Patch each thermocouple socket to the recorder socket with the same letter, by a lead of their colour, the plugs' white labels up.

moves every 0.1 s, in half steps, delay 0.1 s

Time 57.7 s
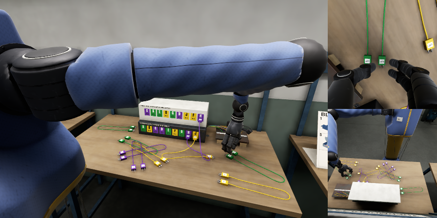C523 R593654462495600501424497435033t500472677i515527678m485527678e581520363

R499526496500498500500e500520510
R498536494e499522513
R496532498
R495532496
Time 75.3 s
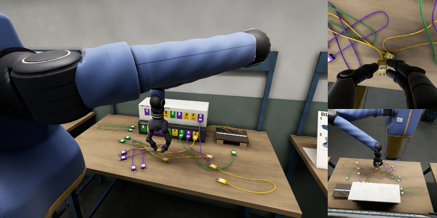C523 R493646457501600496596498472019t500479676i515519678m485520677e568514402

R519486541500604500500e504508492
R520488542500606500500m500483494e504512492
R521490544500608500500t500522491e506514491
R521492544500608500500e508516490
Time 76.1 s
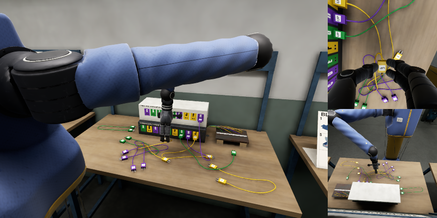C523 R502643476496600498475497403019t500479676i515519678m485520678e569517400

R518504543501602502500
R518508543502598499500
R518510543502594499500
R517512542500588500500
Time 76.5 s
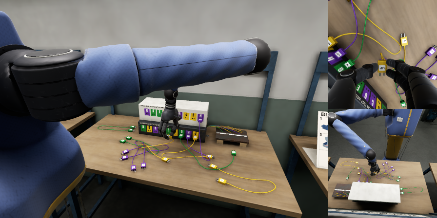C523 R507644485496600502415497447019t500479676i515519678m485520678e569521402

R516514540500582500500
R513518540502578499500
R513520540502570499500e488516525
R511524536502552499500e486512529
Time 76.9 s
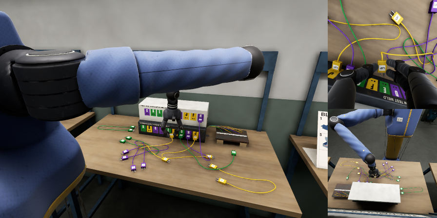C523 R511648495498600504400498505019t500479676i515519678m485520678e567527406

R510524535502534499500
R508526529500518500500
R507522524
R503516515
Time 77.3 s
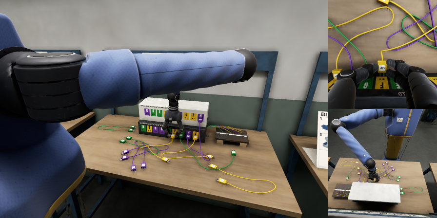C523 R514654502499600504406498533019t500479676i515519678m485520678e564529411

R500510507
R499502503
hold
hold
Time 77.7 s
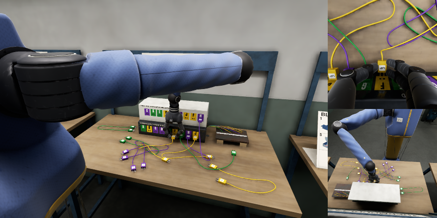C523 R514657505499600504406498533019t500479676i515519678m485520678e563531413

hold
R498496504502500499500
R498496508503498501500
R500498510
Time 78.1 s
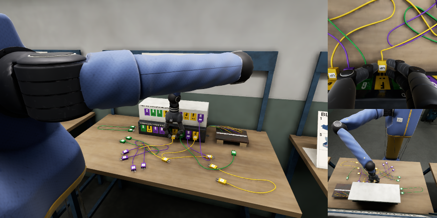C523 R515657505499600505406498533019t500479676i515519678m485520678e563531413

R500498507502500499500
R500498507503498498500
R501498509
R502496510504496499500
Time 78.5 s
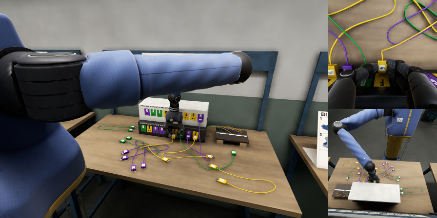C523 R515657507499600506405498532019t500479676i515519678m485520678e563531413

R502498510t500516494i500487495m500488495
Rt500505499i500495499m500496499
R497498499502498499500t500499500i500501500m500501500
R496500498507494495500t500498500i500502500m500502500
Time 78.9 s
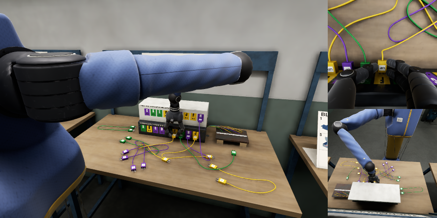C523 R515657509499600508405497530019t500479676i515520678m485521678e563532413

R495502496513488494500t500498500m500502500
R492504491521480488500t500498500
R492508488526474485500e523502460
R492510488527474483500
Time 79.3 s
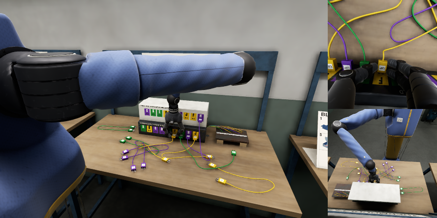C523 R515657508504599516403500522023t500477676i515523678m485522678e565532410

R495508489524476486500t500498501m500496500
R497508492514486493500
Rm500496500
R499504498501498502500t500509497i500491497m500494497
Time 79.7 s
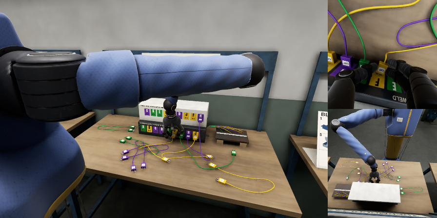C523 R514658507510594532401508508022t500477676i515523678m485520678e568532403

Rt500520492i500482494m500486494
Rt500529486i500475490m500479490
R496500498i500478491m500479491
R496498498t500528487i500478491m500478491
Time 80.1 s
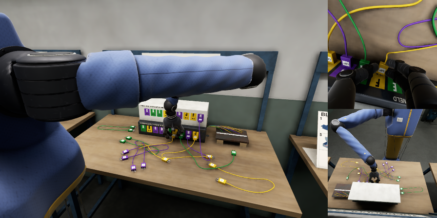C523 R515659507509594532400507507016t500480675i515518677m485518677e569533402

R498498497
hold
hold
R502494499491492501500
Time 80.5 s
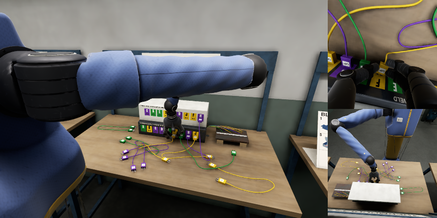C523 R515659507509594532400507507015t500480675i515517677m485518677e569533402

R507490503483482504500
R506490505488484504500
R504492509496490501500t500523489i500481492m500480492
R505496514500494500500t500525488i500479491m500478491
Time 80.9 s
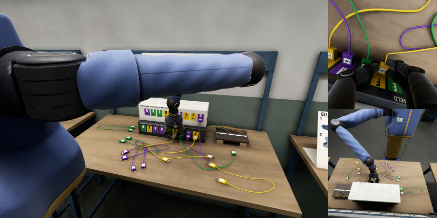C523 R516658507504597526400505497015t500481674i515518677m485519677e568531403

R507496517
R505496518t500524489i500479492
R505496518i500479492
hold
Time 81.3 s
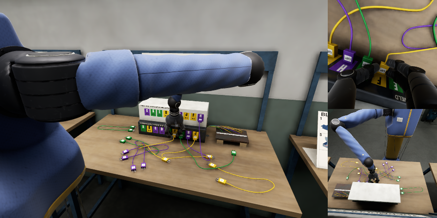C523 R516658508503597525400504495015t500482674i515518677m485519678e568531404

R504496512
Rt500523490i500480492m500479492
hold
Rt500522490
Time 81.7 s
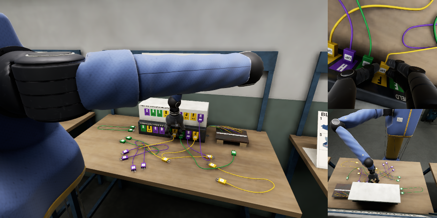C523 R516658509503597525400504495015t500482674i515519677m485520678e568531405

R500498507t500515493i500486495m500485494
R498498501t500502499i500497499m500495498
R497496499t500494502i500504501m500503500
Rt500493502i500505501m500504500
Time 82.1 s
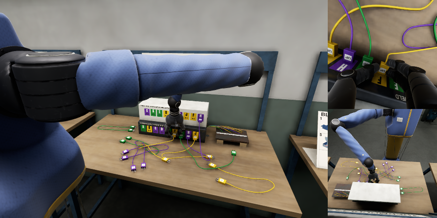C523 R516658509503597525400505495016t500481675i515519677m485520678e568531404

R497490502t500492502i500506501m500504500
R496482501500498500500t500489502i500507500m500505500
R494476487500494500500t500487502i500507500
R487476470498490501500t500489502i500504500e512486479
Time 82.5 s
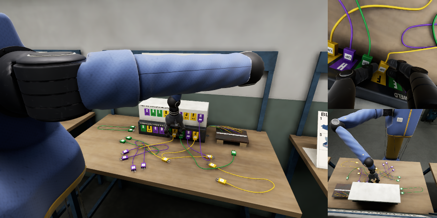C523 R516657509503597525400505494026t500477676i515525678m485525678e568531404

R470472450497482499500t500490501i500501500e513482476
R450466442496474501500t500494501i500498500e511482480
R424466450493468500500t500502500e498484504
R400472465491462501500t500506499e484484533
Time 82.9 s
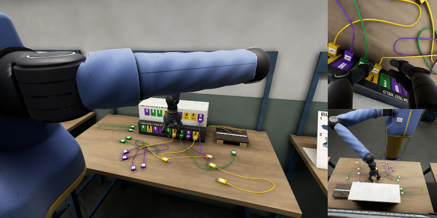C523 R510651500500597524402504482040t500465677i515528678m485527678e570527399

R384478488490458500500
R383488503490458500500
R381494514489456498500
R383494518491456497500t500501500e438490597
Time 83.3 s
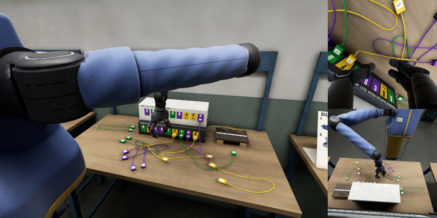C523 R489647496494598517411502455034t500471676i515527678m485527678e564524411

R383494520491456497500e432492596
R384496519491456497500e427496595
R384498519492458496500e420494595
R383494525495460496500e413486592
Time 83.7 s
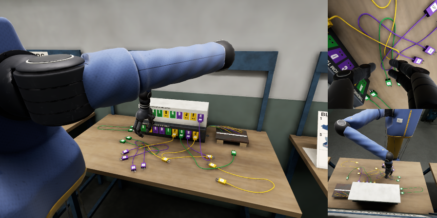C523 R465647500492599507430500428033t500471676i515527678m485527678e550522432

R382506519494462495500
R389508519494466495500
R400512518495470496500
R421522513498478497500
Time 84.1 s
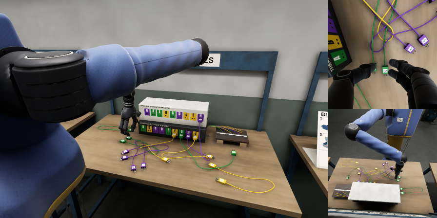C523 R441648505494600501453498412033t500471676i515527678m485527678e529521451

R451526507499488498500
R477524502
R494514499
hold
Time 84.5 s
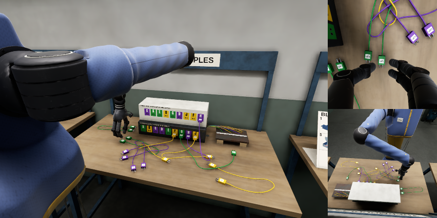C523 R430653507496600498462497407033t500471676i515527678m485527678e519524459

hold
R496498498
hold
hold
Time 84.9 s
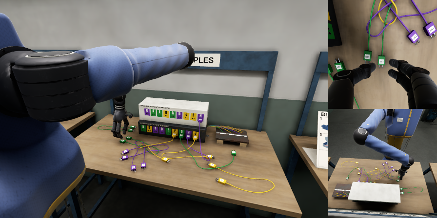C523 R430654507496600499462497408033t500471676i515527678m485527678e519525459

R499512498
R499528498e497520502
R499538498e495526503
R499538498500502500500e495528503
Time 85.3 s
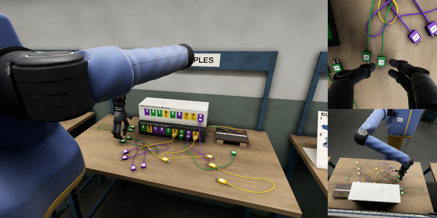C523 R430657507496600499462497408033t500471676i515527678m485527678e518527459

R499530498e497524502
R498524497t500504500i500496500m500496500e498518501
R497514499
R497506499t500504500i500495500m500496500
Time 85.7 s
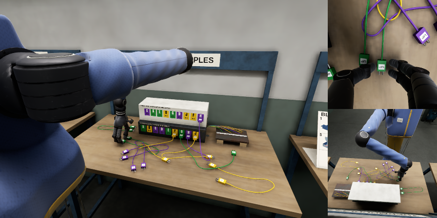C523 R430664507496600499461497408032t500472676i515526678m485526678e517531460

Rt500504500i500495500m500496500
R498502497t500504500i500495500m500496500
Rt500504500m500496500
Rt500506498i500496499m500496499
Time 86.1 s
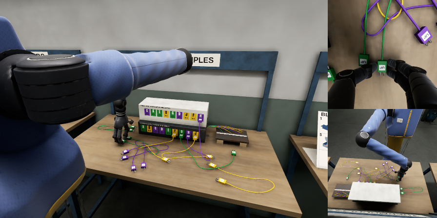C523 R430665507496600499461498408023t500476677i515521678m485522678e517531460

Rt500518493i500488495m500488495
Rt500527487i500480491m500480491
Rm500481492
Rt500527488i500480492m500480492
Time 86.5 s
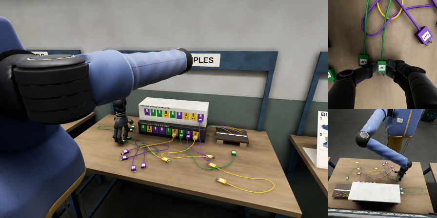C523 R430665507496600499461498408019t500478676i515519677m485520677e517531460

R498498497t500528487i500478491m500479492
R498488497
R501472497500502500500
R506448498500516500500
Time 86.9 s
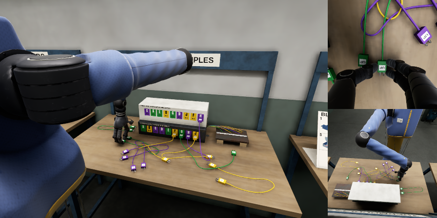C523 R430665507496600499461497408018t500479675i515519677m485520677e517531460

R517430496500532500500
R540418491500546500500
R566424486500550500500e568462450
R589438484501556502500e576472438
